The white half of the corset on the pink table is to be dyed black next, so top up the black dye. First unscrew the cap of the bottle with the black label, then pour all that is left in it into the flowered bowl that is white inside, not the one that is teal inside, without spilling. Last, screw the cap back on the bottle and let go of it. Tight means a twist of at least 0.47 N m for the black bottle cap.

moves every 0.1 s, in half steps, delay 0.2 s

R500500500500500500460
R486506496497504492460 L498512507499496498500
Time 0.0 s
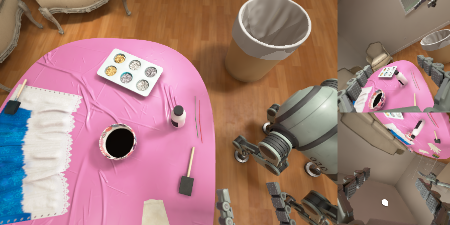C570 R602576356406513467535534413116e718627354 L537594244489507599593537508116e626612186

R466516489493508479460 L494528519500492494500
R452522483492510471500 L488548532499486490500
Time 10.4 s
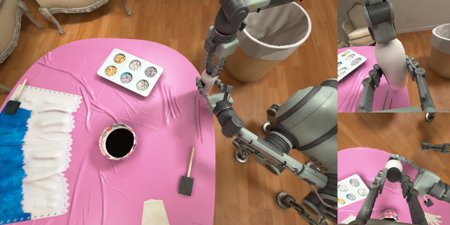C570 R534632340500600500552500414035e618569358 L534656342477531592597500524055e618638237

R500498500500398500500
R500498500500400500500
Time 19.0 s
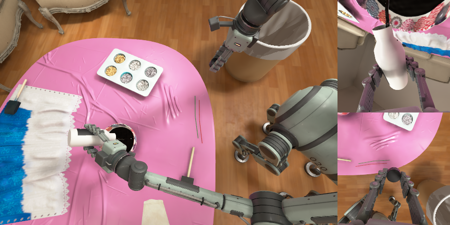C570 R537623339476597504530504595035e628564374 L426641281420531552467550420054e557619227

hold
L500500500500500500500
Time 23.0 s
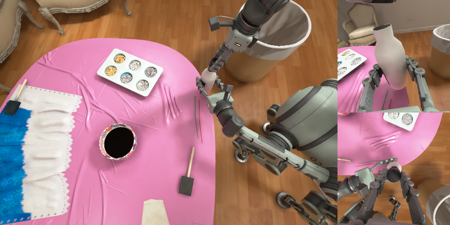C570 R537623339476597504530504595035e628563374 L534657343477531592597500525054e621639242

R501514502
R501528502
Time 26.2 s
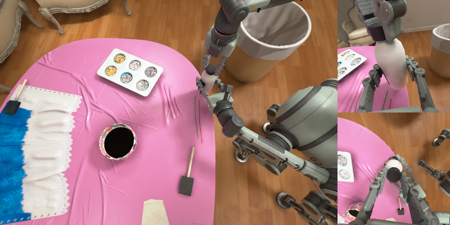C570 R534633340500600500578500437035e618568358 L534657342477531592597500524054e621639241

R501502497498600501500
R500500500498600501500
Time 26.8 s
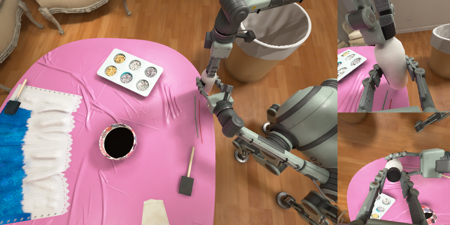C570 R535633340500600501477501403035e618570358 L534657342477531592597501524054e621639241

R499500498498600501500
R500500500498600501500
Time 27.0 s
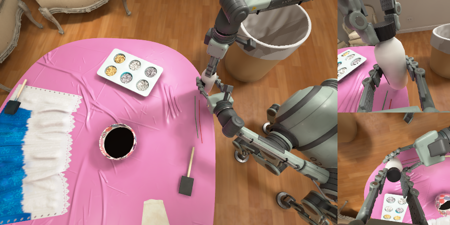C570 R535633340500600501442500418035e618572357 L534657342477531592597501524054e621639241

R502500499498600501500
R501500497498598501500
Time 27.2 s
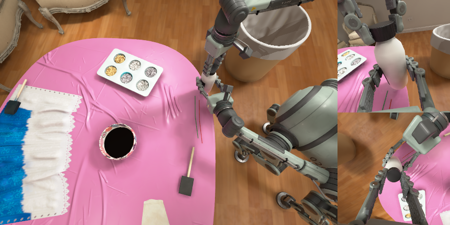C570 R534633340500600501416500446035e618573357 L534657342477531592597500524054e621639241

R499500498498590501500
R499500498497580499500
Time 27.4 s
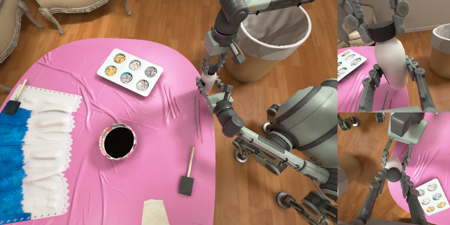C570 R535633340500600501402500480035e618574357 L534657342477531592597501524054e621639241

R500500500498566501500
R500500500498550501500
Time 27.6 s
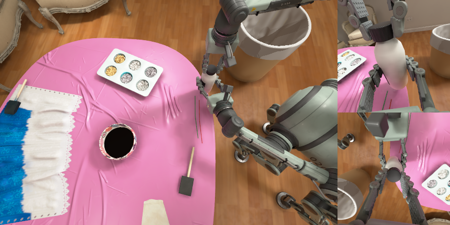C570 R535633340500600501401500512035e618574356 L534657342478531593597500523054e620639241

R500500500498530501500
hold
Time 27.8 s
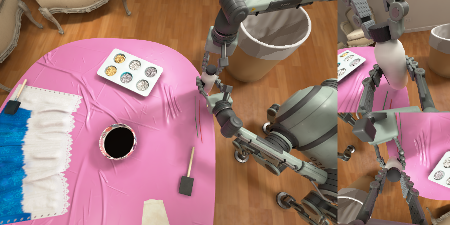C570 R535633340500600501406500535035e618575356 L534657342479531593598500522055e619639240

hold
hold
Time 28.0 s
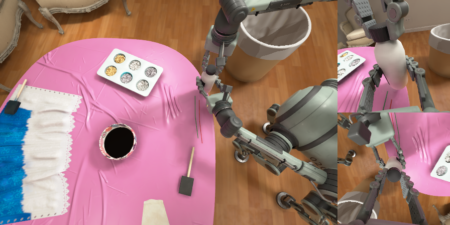C570 R535633340500600501407500538035e618575356 L534657342480531593598500521055e619639240

R499500498498506501521
hold
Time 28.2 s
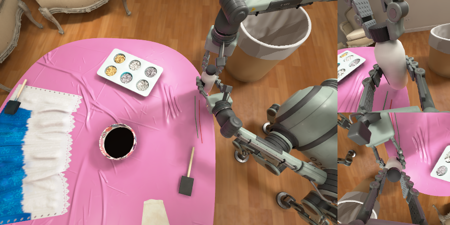C570 R535633340500600501407499538035e618575356 L534657342479531593598500521055e619639240

hold
hold
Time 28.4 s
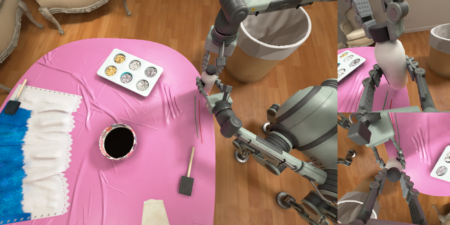C570 R535633340500600501407499538035e618575356 L534657342479531593598500522055e619639240

R501500502500506500500
R501500502
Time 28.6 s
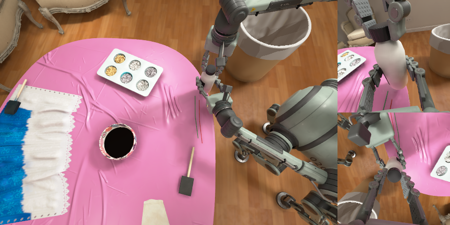C570 R534633340500600500408500539042e618575356 L534657342477531592597500524054e619639241

hold
hold
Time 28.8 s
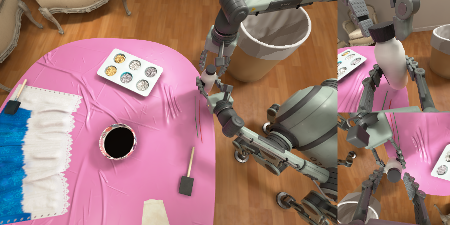C570 R535633340500600500408500540056e618575356 L534657342477531592597500525054e621639241

hold
hold
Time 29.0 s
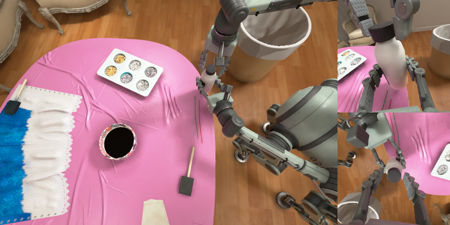C570 R535633340500600500409500540056e618575356 L534657342477531592597500525054e621639241

R506468500501500510500e518508528
R514438497504500522500 L497500497
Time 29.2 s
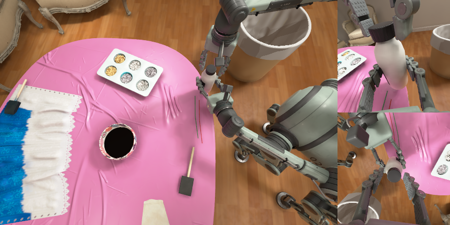C570 R535633340500600500409500541056e618575356 L534657342477531592597500524054e621639241

R528430496504500528500 L483498483500494500500
R540436494504500528500 L465498461500486500500
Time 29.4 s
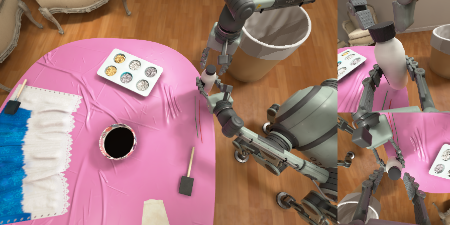C570 R535628340494600501409494541056e620576358 L534657342477531592597500524054e620639241

R555446493504500528500 L449498440500482500500
R564456490503500527500 L435500425500478500500
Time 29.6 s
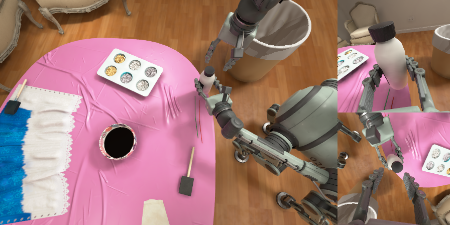C570 R539621339483598503410483540056e625577366 L531657340474531591596500527054e620639241

R570466488503500527500 L430502421500474500500
R572474487503500527500 L429502419500472500500
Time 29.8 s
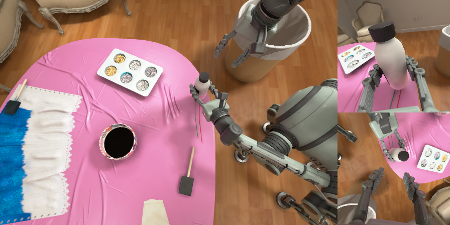C570 R545615338472596505413472540056e632579374 L525656332467531589594500534054e621638239

R568480489502500525500 L429508419498474501500
R558486490503500520500 L432516422498474501500
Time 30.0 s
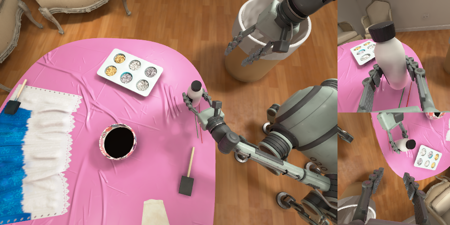C570 R553612337462592506416462540056e640581379 L517657324459531586590500544054e620638237

R532494495501498510500 L445534439500476500500
R510500499 L461546456500480500500
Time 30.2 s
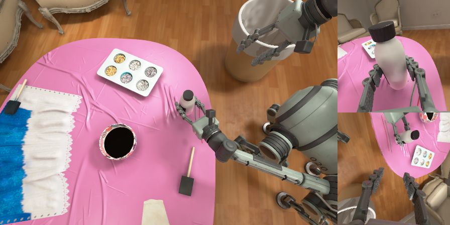C570 R560609336453588507420454539056e647584384 L509658315451531581585500552054e620638236

R500502500499500498500 L479546478
L493532492500496500500
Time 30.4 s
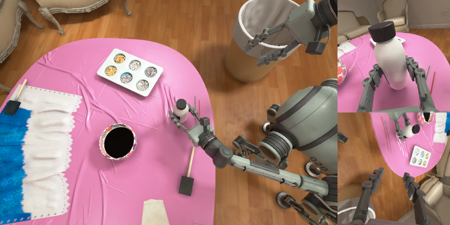C570 R563609336450586507422451538056e652586386 L504662308444531577581500559054e619638236

L499516498
hold
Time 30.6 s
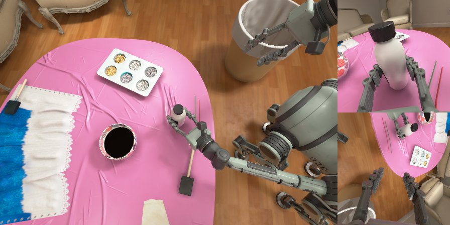C570 R563609336450587507421452539056e652586386 L502667306442531575579500561054e619638237

R500500500
hold
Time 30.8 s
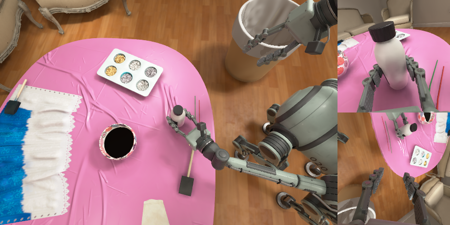C570 R563609336451587507421452539056e652586386 L502667306441531575579500562054e619638237

L503504501500500500531
hold
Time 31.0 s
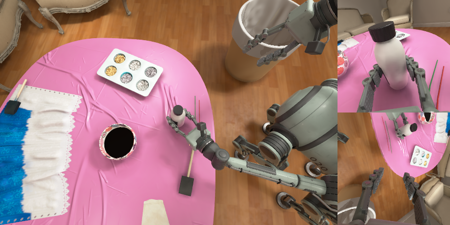C570 R563609336451587507421452539056e651586386 L502667306441531575579500562054e619638237

hold
hold
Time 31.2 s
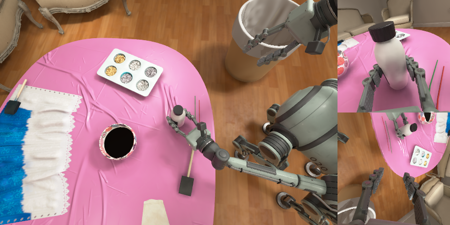C570 R563609335451587507421452539056e651586386 L502667306441531575579500562054e619638237

L500498500
hold
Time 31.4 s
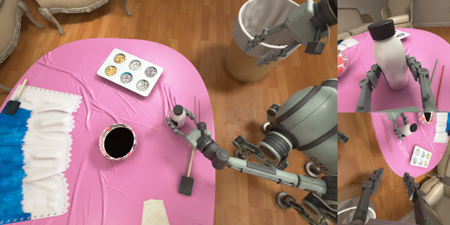C570 R563609336451587507421452539056e651586386 L502668306441531575579500562070e619638237

hold
hold
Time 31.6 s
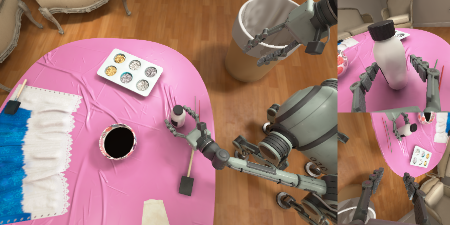C570 R563609336451587507421452539056e651586386 L502668306441531575579500562086e619638237

L518488479500500500518
L535476456
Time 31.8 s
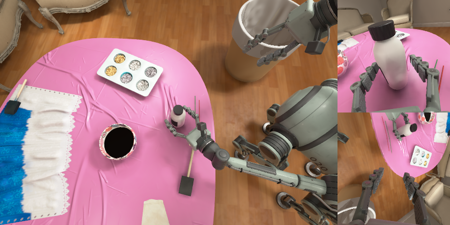C570 R563609336451587507421452539056e651586386 L502668306441531575579500562086e619638237

L545466442
L546460439
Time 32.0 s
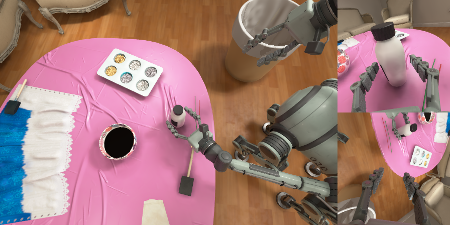C570 R563609336451587507421452539056e651586386 L505666303441531575579500562086e621638236

L545452442
L542446445
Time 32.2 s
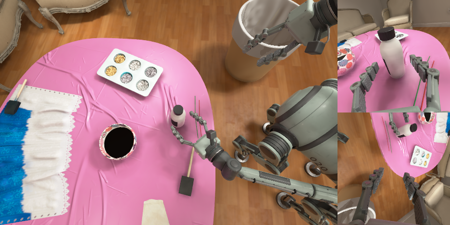C570 R563609336451587507421452539056e651586386 L510662297441531575579500562089e627636231

L535446456
L526452465
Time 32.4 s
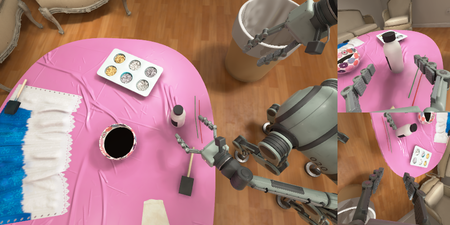C570 R563609336451587507421452539056e651586386 L515656290441531575579500562104e632634226

L515472482
L504492494
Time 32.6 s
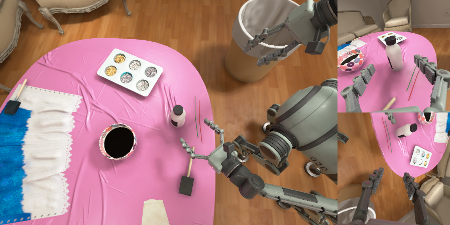C570 R563609336451587507421452539056e651586386 L518651286441531575579500562104e637631222

hold
hold
